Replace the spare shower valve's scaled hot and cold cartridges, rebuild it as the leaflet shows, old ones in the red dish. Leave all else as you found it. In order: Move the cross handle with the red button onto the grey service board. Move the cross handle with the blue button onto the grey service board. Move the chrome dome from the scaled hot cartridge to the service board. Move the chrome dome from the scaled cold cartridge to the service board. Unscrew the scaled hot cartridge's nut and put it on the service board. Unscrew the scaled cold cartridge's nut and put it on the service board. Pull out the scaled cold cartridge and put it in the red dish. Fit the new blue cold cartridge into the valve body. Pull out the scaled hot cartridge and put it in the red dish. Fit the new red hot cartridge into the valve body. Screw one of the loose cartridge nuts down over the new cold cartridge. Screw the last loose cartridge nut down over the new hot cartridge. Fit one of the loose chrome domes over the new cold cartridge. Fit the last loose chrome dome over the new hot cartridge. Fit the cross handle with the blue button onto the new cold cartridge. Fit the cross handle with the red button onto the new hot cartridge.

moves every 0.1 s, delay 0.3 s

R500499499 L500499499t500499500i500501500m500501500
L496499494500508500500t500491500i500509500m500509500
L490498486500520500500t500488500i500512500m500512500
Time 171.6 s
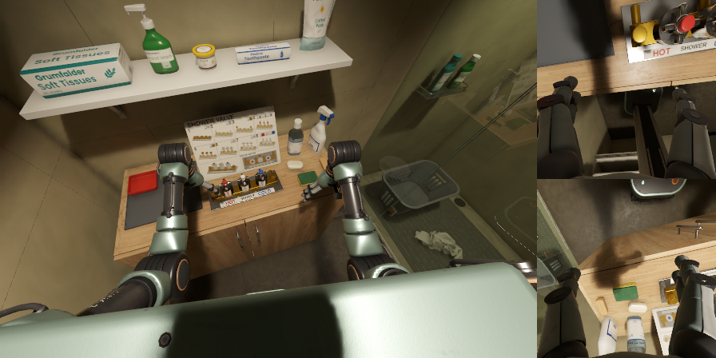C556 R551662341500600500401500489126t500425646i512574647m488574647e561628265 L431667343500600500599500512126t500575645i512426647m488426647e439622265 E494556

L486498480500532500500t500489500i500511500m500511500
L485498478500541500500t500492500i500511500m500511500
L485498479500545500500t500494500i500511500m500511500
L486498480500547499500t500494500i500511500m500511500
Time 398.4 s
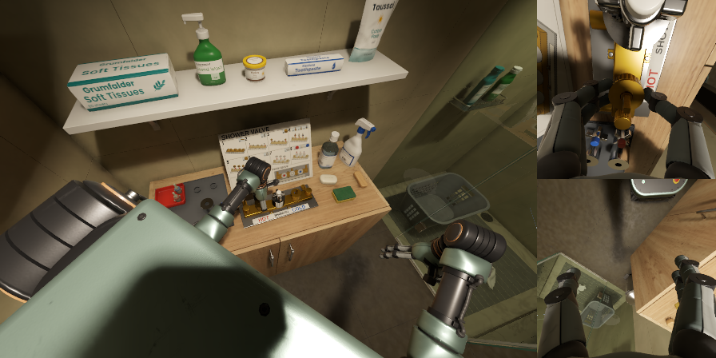C554 R607662284500600500415500553126t500425646i512574647m488574647e568628219 L489688353500600500526500403039t500530645i512474646m488473646e448629285 E532554

L499499500500534500500t500502500i500498500m500498500
L499499500500509499500i500499500m500499500
L499499500500479500500
L499499499500455500500
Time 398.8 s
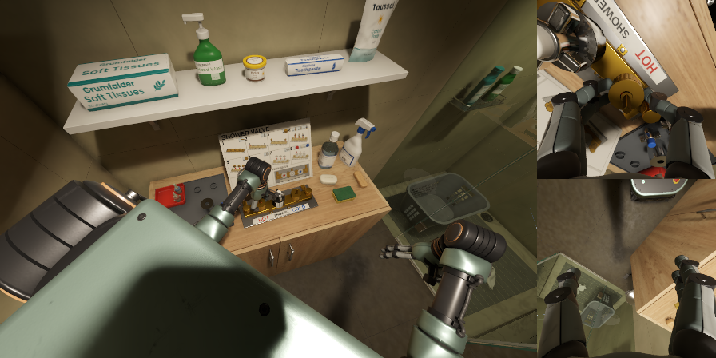C554 R607662284500600500415500553126t500425646i512574647m488574647e568628220 L489688353500600500446500416041t500531645i512473646m488472646e448629285 E532554

L500499499500445500500
L500499499500442500500
L500499499500442500500t500499500
L500499499500442500500
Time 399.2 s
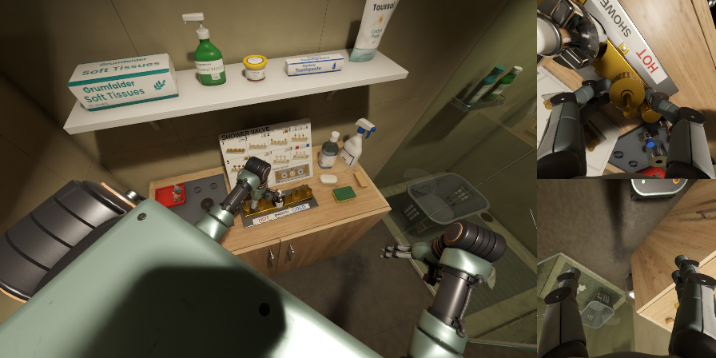C554 R608662284500600500415500553126t500425646i512574647m488574647e568628220 L489688353500600500466500406044t500532645i512471646m488471646e448629285 E532554

L500499499500443500500
L500499499500443500500
L499499499500444500500
L499499499500442500500
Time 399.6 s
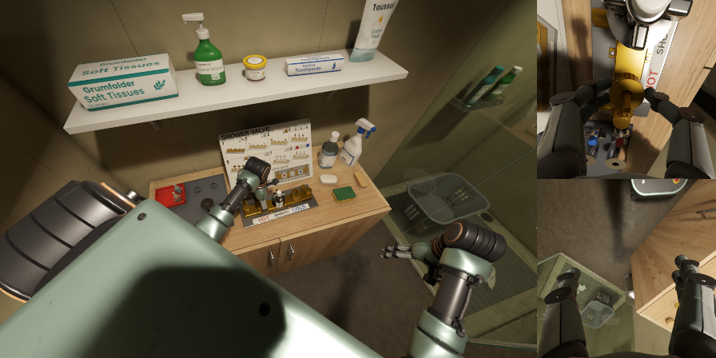C554 R608662284500600500415500553126t500425646i512574647m488574647e568628220 L489688353500600500549500413044t500532645i512471646m488471646e448629285 E532554

L500499499500455500500t500496500i500504500
L500499499500478500500i500503500m500503500
Lt500488497i500509498m500509498
Lt500481494i500515496m500516496
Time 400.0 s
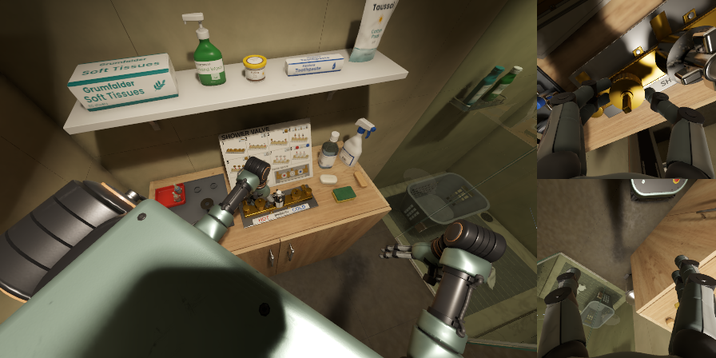C554 R607662284500600500415500553126t500425646i512574647m488574647e568628220 L489688353500600500598500479044t500532645i512471646m488471646e448629285 E532554

L499499499500513500500t500480494i500516496m500516496
L499499499501535500500t500479494i500517496m500517496
L499499499501551500500
L500499499500556500500
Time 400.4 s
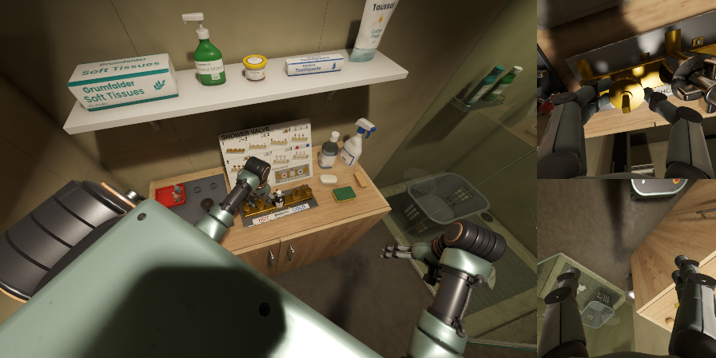C554 R607662284500600500415500553126t500425646i512574647m488574647e568628219 L489688353500600500600500498039t500529645i512474646m488472646e448629285 E532554

L499499499500557500500i500516495
L499499499500558500500
L499499499500558500500
L499499499500557500500
